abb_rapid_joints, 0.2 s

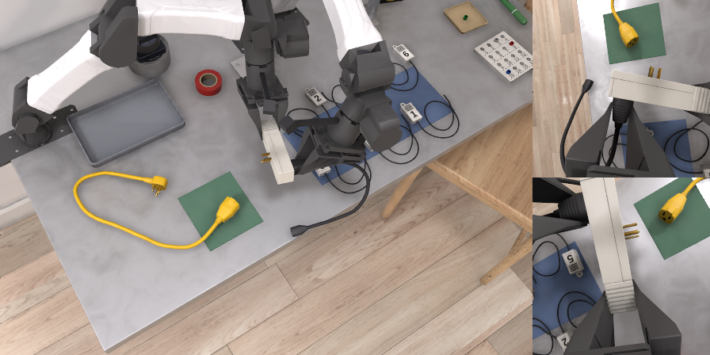R joints 67 49 51 77 114 -97, 353 104 80, 38 -12 -92, -30 -95 0, 32. L joints 12 31 77 65 67 83, 459 106 105, 4 -41 -91, -93 31 -19, 26. Camera 834 -274 1025, -37 29 -88, 54 84 6
T_ROB_R: MoveAbsJ [66.6,49.5,50.7,77.2,113.5,-96.5], vmax, fine, tool0;
T_ROB_R: g_MoveTo 31.5;
T_ROB_L: MoveAbsJ [12.0,30.5,76.6,64.8,66.8,83.1], vmax, fine, tool0;
T_ROB_L: g_MoveTo 25.9;

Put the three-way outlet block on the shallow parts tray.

T_ROB_R: MoveAbsJ [66.6,49.5,50.8,77.2,113.5,-96.8], vmax, fine, tool0;
T_ROB_R: g_MoveTo 21.5;
T_ROB_L: g_MoveTo 51.9;
